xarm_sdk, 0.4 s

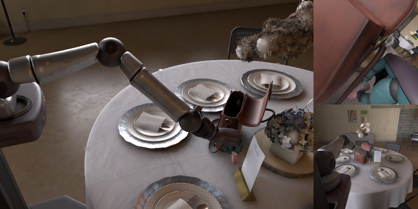R 795 -229 63, 33 -8 -94, 88 -32 34, 6, tips 15 31 124, 16 61 125, 6 44 66, -10 41 58, -21 41 53. Camera 287 -842 788, 26 78 -57, 95 -32 -1
arm.set_servo_cartesian([795.0, -229.1, 63.3, 160.4, -2.0, 70.5])
arm.set_gripper_position(52)
arm.move_thumb(15.1, 31.3, 124.2)
arm.move_index(16.2, 60.7, 125.2)
arm.move_middle(6.5, 43.6, 65.9)
arm.move_ring(-9.6, 40.8, 58.0)
arm.move_little(-21.4, 40.8, 53.1)

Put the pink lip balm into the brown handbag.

arm.set_servo_cartesian([776.6, -227.0, 117.7, 160.2, -1.7, 71.1])
arm.set_gripper_position(0)
arm.move_thumb(16.2, 41.8, 120.9)
arm.move_index(17.5, 50.8, 122.2)
arm.move_middle(6.5, 44.7, 63.5)
arm.move_ring(-10.1, 41.6, 56.5)
arm.move_little(-21.3, 41.6, 51.4)
